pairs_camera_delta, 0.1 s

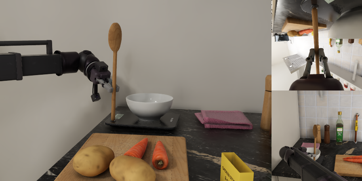R -70 -6 982, 53 48 -70, 82 -10 56, 11. Camera 297, 0 -98 -18

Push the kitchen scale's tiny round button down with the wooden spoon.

position x=+0 y=-3 z=-1 rotation rx=+0.1 ry=+0.0 rz=+0.1 grip=-10
